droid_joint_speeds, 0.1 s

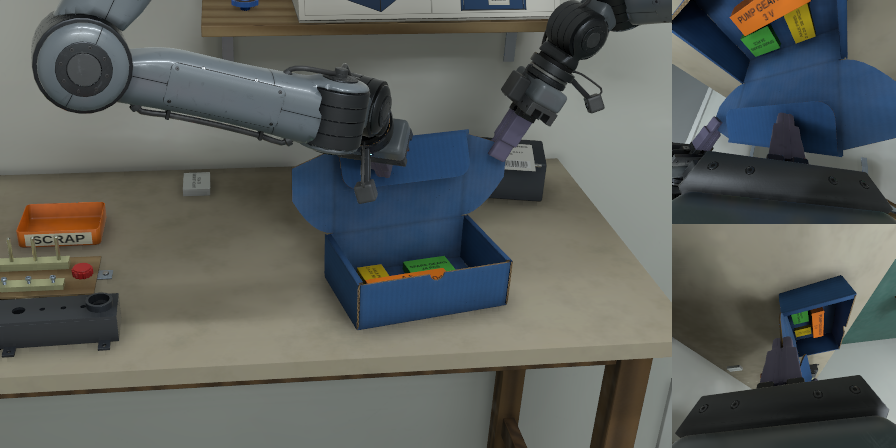R joints -5 43 -29 111 -65 -27 16, 268 -153 183, -2 49 -87, -100 -2 1, 2. L joints -9 37 -83 116 51 -34 8, 215 39 194, 63 -34 -70, 48 88 0, 0. Torso joints 683. Base. Camera -969 351 746, 87 -18 -47, -19 -98 2

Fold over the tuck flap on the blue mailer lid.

[0.00, -0.02, -0.01, -0.01, 0.01, -0.01, 0.00, 1.00, -0.11, 0.44, -0.14, 0.42, -0.02, 0.10, -0.26, 0.72, 0.001, 0.000, 0.000, 0.00]
